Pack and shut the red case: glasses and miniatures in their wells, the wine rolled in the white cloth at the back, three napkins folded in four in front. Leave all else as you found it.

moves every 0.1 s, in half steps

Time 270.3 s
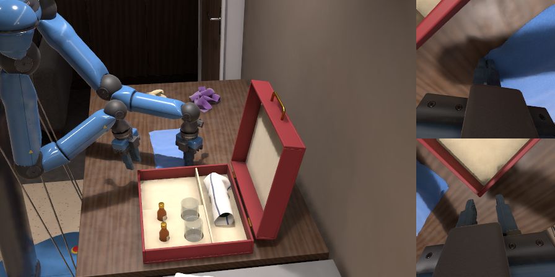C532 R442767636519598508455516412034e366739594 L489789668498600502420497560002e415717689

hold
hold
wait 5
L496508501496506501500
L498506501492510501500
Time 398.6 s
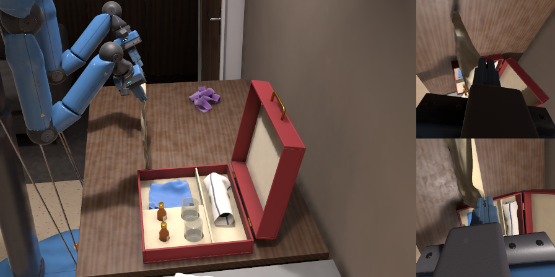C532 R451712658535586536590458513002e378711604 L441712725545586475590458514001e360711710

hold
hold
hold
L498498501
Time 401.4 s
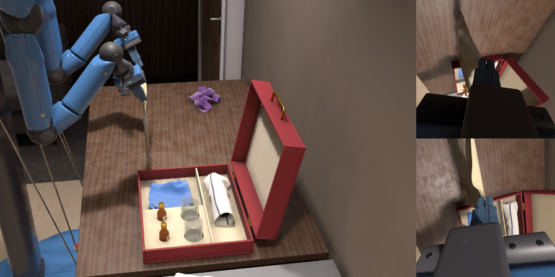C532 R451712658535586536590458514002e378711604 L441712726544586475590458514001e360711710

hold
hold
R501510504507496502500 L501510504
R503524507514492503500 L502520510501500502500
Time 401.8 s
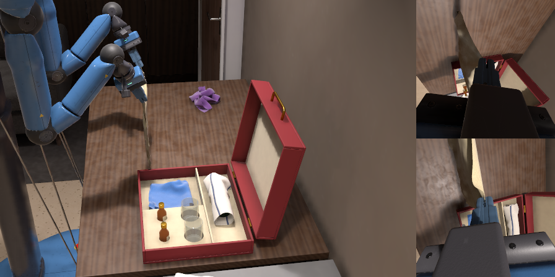C532 R451714659534585540590458514002e377711603 L441714726544586475590458514001e360711710

R506534510519490505500 L505528513500500504500
R514538514524490508500 L514532514
R524536512520492507500 L525532514499500503500
R536532510513494506500 L534530510500500504500
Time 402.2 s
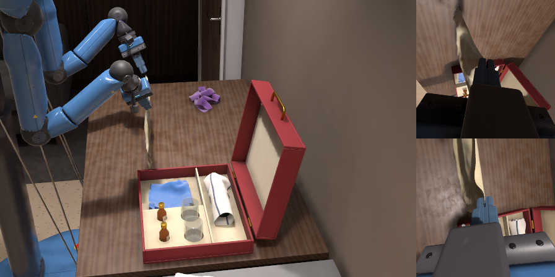C532 R454721661527580553591461514002e374711602 L444720729542587475591460514001e361711710

R540530510508496505500 L540528508500500504500
R540532508508498505500 L540528510500500504500
R539532506506498504500 L539530511
R539532506 L537532507501500502500
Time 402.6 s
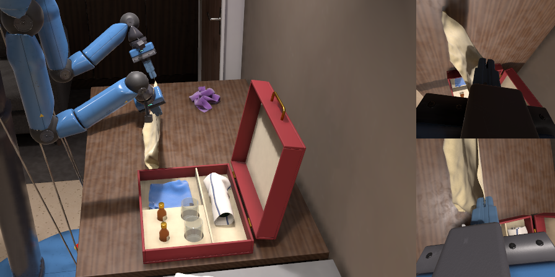C532 R464729663522578559592464514002e380711604 L454727731539588474592463514001e367711713

R537532507501500502500 L537534507499498503500
R537534507 L538532509499498503500
R540534508499500503500 L538534509501500504500
R540534508500500504500 L540534508501500504500
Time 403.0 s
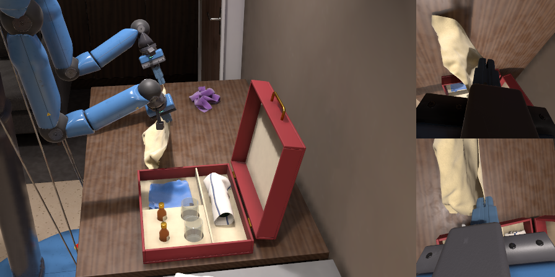C532 R473736665520578559593466514002e387711606 L462735733536589474593466514001e372710716

R538534509 L540534508499500503500
R537534507499500503500 L537534507499500503500
R537534507500500504500 L537532507499500503500
R537534507 L535534508500500504500
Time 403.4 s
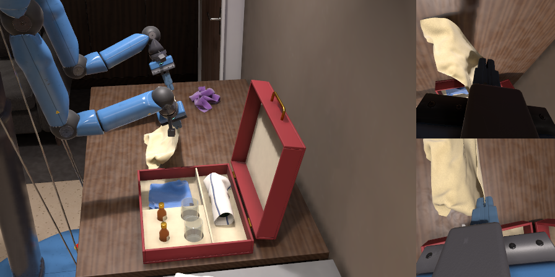C532 R481744667517579559594469515002e395710609 L471743734534590473594469514001e379709718

R537534507499500503500 L538534509
R539532506499500503500 L538534509501498502500
R539532506500502504500 L538534509500498504500
R535534508 L535532508
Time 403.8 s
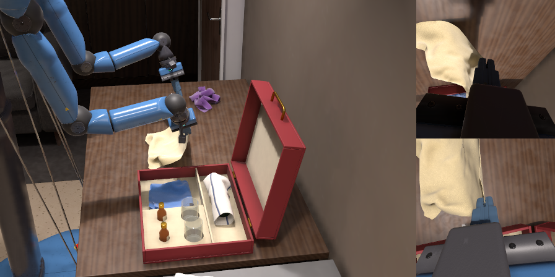C532 R489751668515579559595471514002e403707611 L478750736532591473595471515001e387707721

R528526506499500503500 L528524506501500502500
R519516504 L519516504
R509506501 L509506501500500500500
hold
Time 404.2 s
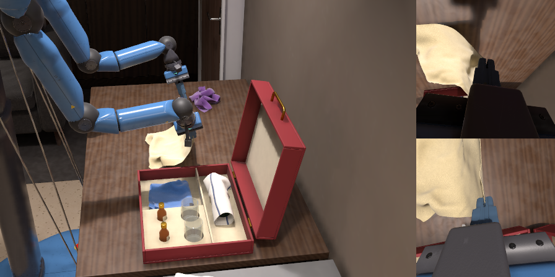C532 R493755669514580559595472515002e408706612 L483754737531591473595473515001e391705723

L498498501
hold
hold
hold
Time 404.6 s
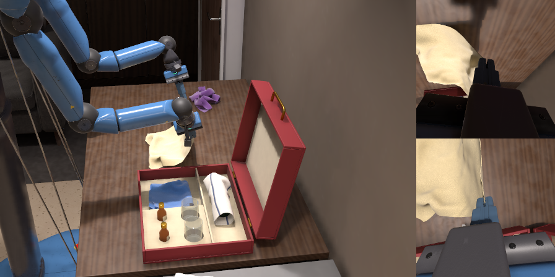C532 R493755669514580559595472515002e408706612 L483754737531591473595472515001e391705723

L500500500
L500502500
hold
hold
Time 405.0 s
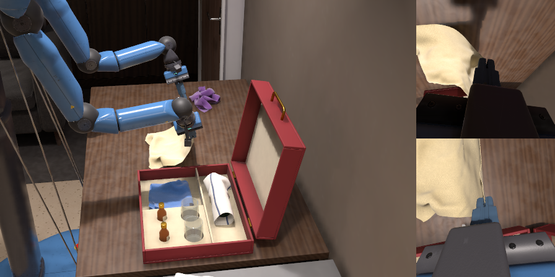C532 R493755669514580559595472515002e408706612 L483754737531591473595472515001e391705723

R500500500
hold
hold
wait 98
R491488499 L491486499
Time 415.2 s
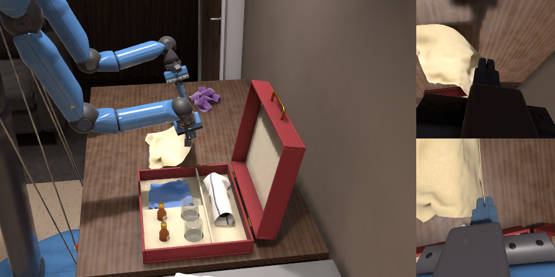C532 R493755669514580559595472515002e408706612 L483754737531591473595472515001e391705723

R481474496499500498500 L481472496499500498500
R472460494499500496500 L474460493500500496500
R467450491498502494500 L467452491
R463448493 L463448493501500497500
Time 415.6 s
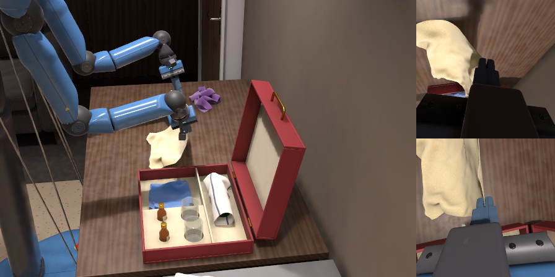C532 R489749668516580558594470514002e402708611 L479748736532591473594471515001e386707721

R463450493499500496500 L463448493500500496500
R465452492499500496500 L463452493500500496500
R460454492499500496500 L462454491500500496500
R456456491499500496500 L458458491
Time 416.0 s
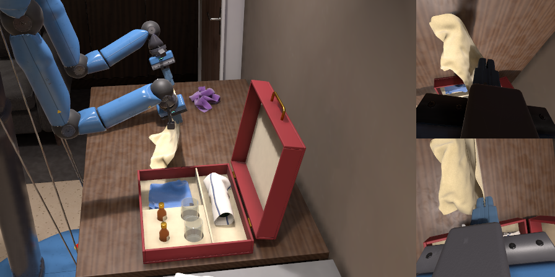C532 R481738667519580557594467514002e394710609 L470736735536590474593467515001e379709719

R453458490500500496500 L453458490500500496500
R453460490500500496500 L453460488
R451462491500500496500 L451462489501500497500
R451472489 L451472489499500498500
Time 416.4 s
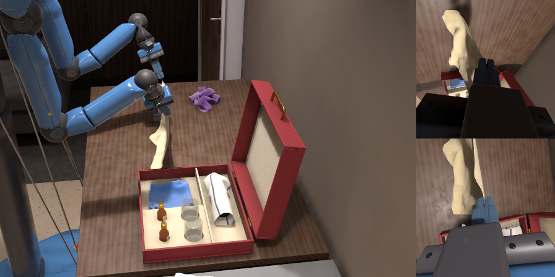C532 R471728664523579556592464514002e386711606 L460727732538589475592464515001e372710716

R449484490 L449484490
R444500489497500503500 L446502489499502503500
R444514489494500507500 L444514488498502507500
R455516490496500506500 L455514490498500507500
